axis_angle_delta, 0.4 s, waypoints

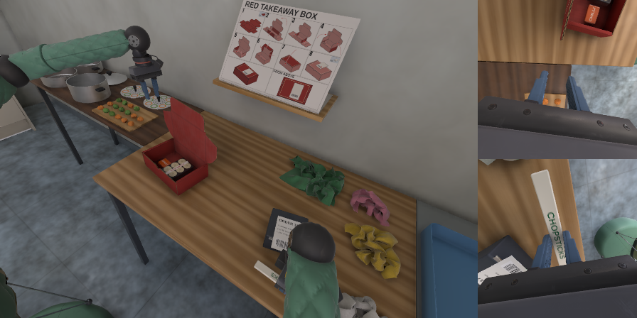R 665 -566 869, 0 0 -100, -99 -11 0, 21. L 831 252 1034, 0 -14 -99, -100 3 0, 33. Base. Camera 394 -572 1475, 60 45 -66, 66 -75 8

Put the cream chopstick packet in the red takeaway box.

right position: 1.1 8.3 4.0; rotation: -0.22 0.30 -0.93 1.3; gripper: 1.8
left position: 0.1 0.1 -0.1; rotation: -0.48 0.88 0.07 0.1
base: 0.0 0.0 0.0
